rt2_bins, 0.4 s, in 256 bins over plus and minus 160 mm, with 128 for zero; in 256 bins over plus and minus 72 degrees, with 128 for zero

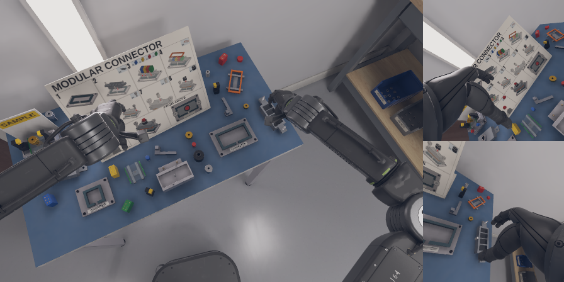R 603 -357 1009, 0 1 -100, 99 -16 0, 64, tips 13 1 105, 20 76 106, 5 78 105, -9 34 56, -18 33 50. L 587 68 1123, 0 0 -100, -100 0 0, 81, tips 13 11 103, 20 -89 104, 5 -90 105, -8 -34 56, -18 -33 50. Base. Camera 299 -64 1711, 33 -11 -94, -22 -97 4

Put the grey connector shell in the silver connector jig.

0 147 111 126 128 128 99 84 128 128 128 128 126 128 128 127 128 129 128 128 129 128 128 128 128 128 128 128 128 0 128 128 128 128 128 128 128 128 128 128 128 128 128 128 128 128 128 128
